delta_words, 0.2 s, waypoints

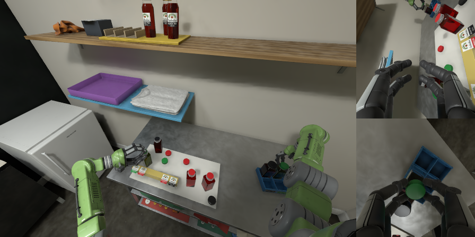R 611 688 397, 0 100 -1, 43 -1 -90, 30, tips 19 -23 146, 18 23 146, -18 24 146, -18 -24 146. L -186 584 412, 85 22 48, -5 94 -34, 16, tips 18 16 147, 18 -16 147, -18 -16 147, -18 15 146. Base. Camera 827, 0 65 76, 100 0 0

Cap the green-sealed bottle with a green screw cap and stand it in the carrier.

R right 0 open 2t500498500i500501500m500500499r500498500 L near 1 open 1t500500500i500500500m500500500r500500500 B500500500
